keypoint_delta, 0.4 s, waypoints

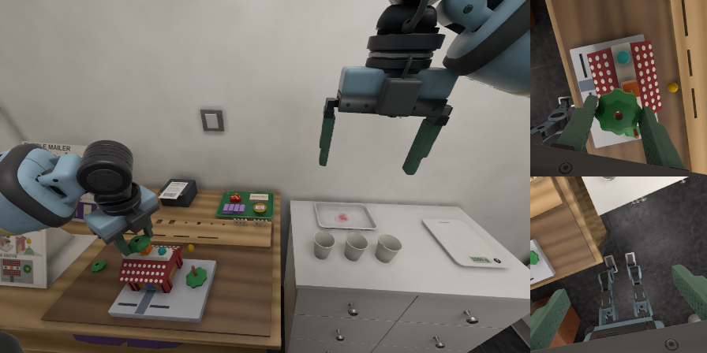R 150 139 259, 0 100 0, 98 0 -21, 110. L -294 369 299, -16 98 8, 47 0 88, 45. Base. Camera 580, 0 54 84, 100 0 0

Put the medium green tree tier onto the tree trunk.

R500500500500499500500499500 L585529515490501494506501499 B500500500
